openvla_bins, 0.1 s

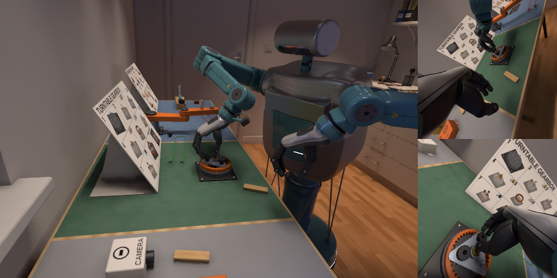R -5 51 840, -4 92 39, -100 -3 -5, 25, tips 17 26 125, 24 66 125, 6 65 126. L 211 85 620, -4 92 38, 91 20 -38, 29, tips 15 -25 124, 24 -69 125, 6 -68 125. Base. Camera 440, 5 -92 -38

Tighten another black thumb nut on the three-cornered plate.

128 128 128 130 89 111 67 127 129 128 128 128 128 128 129 128 128 128 128 128 128 128 76 128 128 128 128 128 128 128 128 128 128 128 128
